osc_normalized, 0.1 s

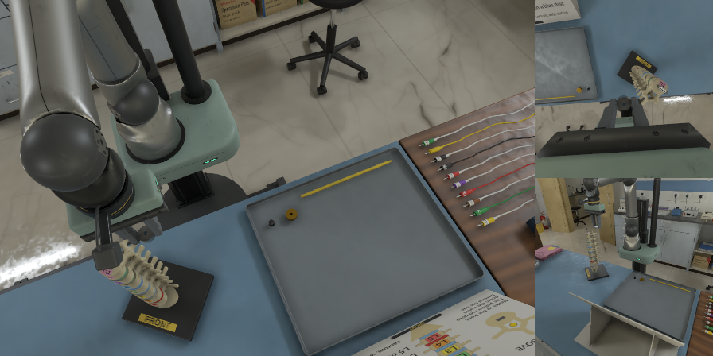R 455 -15 371, 0 0 -100, -1 -100 0, 25. Base. Camera 732 114 904, -47 12 -87, 37 92 -7

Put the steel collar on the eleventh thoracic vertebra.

[0.010, -0.132, 0.025, 0.000, 0.000, 0.000, 1.00, 0.000, 0.000, 0.000]
